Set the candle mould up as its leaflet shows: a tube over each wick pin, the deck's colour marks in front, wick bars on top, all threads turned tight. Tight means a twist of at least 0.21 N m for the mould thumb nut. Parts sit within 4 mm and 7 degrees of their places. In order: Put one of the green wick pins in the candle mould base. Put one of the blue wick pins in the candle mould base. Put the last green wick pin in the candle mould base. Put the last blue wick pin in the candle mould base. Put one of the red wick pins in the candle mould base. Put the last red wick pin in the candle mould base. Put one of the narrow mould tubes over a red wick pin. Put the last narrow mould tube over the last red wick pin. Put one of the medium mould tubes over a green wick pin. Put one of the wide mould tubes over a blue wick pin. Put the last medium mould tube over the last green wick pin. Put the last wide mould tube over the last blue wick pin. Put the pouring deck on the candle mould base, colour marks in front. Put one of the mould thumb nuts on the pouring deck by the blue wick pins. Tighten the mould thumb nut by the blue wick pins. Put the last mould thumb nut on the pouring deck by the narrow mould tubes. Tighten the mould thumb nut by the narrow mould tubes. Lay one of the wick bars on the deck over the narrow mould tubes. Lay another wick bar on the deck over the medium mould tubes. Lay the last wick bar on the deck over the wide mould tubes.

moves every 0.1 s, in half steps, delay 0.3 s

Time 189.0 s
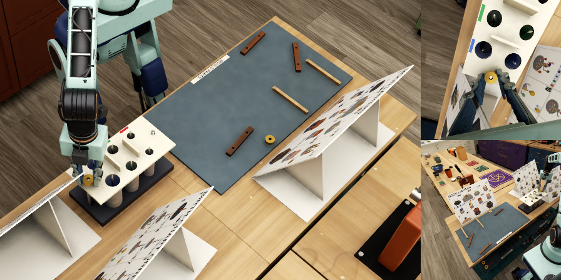C554 R460851470499600501599501490027e456754552

R500500500500566500500
R500500500500558500500
R500500500500534500500
R500500500500510500500
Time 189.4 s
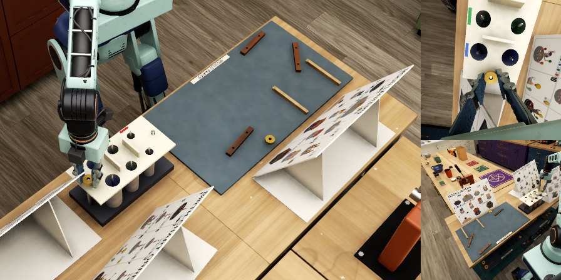C554 R460851470500600501592501460027e458754553

hold
hold
hold
hold
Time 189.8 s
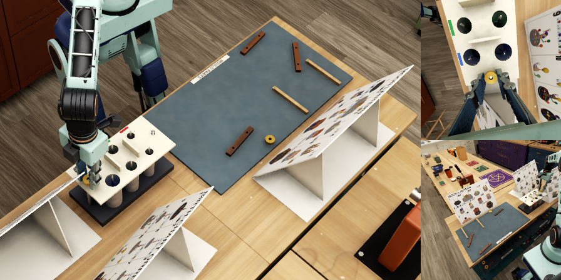C554 R460851470500600501581501441027e459754553

R500500500500500500510
R500500500500500500509
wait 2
R500498500500492500500
R500500500500466500500
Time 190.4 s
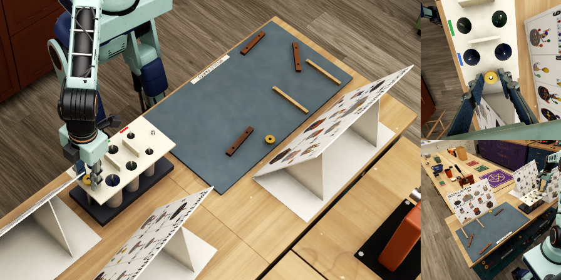C554 R460851470500600501581501441036e459754553

R500500500500440500500
R500500500500432500500
R500500500500440500500
R500500500500466500500
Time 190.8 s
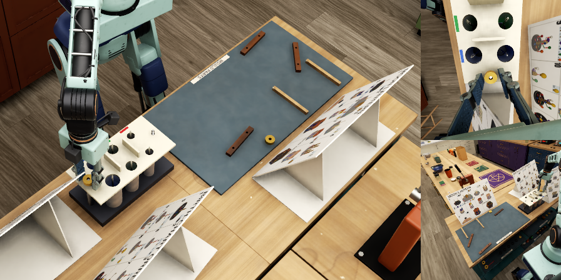C554 R460851470500600501593501462036e458754553

R498500500500490500500
hold
hold
R502500500500502500485
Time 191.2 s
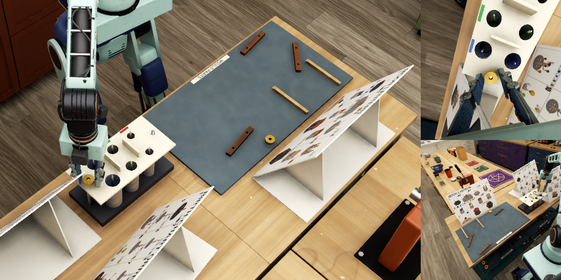C554 R460851470499600501599501490036e456754552

hold
R500500500500500500500
hold
hold
